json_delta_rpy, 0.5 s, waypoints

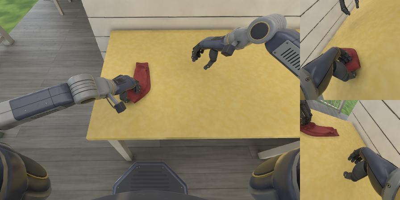R 544 -215 903, 5 5 -100, 76 65 7, 43, tips 15 18 125, 21 76 125, 4 76 126, -12 77 121, -28 78 109. L 431 78 821, 13 -10 -99, -76 63 -17, 41, tips 15 -19 124, 21 -75 125, 4 -75 125, -13 -76 121, -27 -78 110. Base. Head 0 58. Camera 102 0 1313, 53 0 -85, 0 -100 0

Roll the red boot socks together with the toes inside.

{"right": {"position": {"x": 0.2, "y": -0.2, "z": -0.2}, "grip": 0.46, "thumb": {"thumb_x": 0.1, "thumb_y": 0.4, "thumb_z": 0.0}, "index": {"index_x": 0.0, "index_y": -0.1, "index_z": 0.0}, "middle": {"middle_x": 0.0, "middle_y": -0.6, "middle_z": 0.0}, "ring": {"ring_x": 0.0, "ring_y": 0.3, "ring_z": 0.0}, "little": {"little_x": 0.1, "little_y": -0.6, "little_z": 0.0}}, "left": {"position": {"x": 2.2, "y": -1.7, "z": -2.4}, "rotation": {"roll": -0.5, "pitch": -0.4, "yaw": 0.0}, "grip": 0.12, "thumb": {"thumb_x": 2.0, "thumb_y": -26.4, "thumb_z": -7.0}, "index": {"index_x": 0.0, "index_y": 14.3, "index_z": -3.0}, "middle": {"middle_x": 0.0, "middle_y": 7.0, "middle_z": -2.1}, "ring": {"ring_x": 0.0, "ring_y": 6.0, "ring_z": 0.0}, "little": {"little_x": 0.0, "little_y": 6.0, "little_z": 0.0}}, "head": {"pan": -0.1, "tilt": 0.0}}
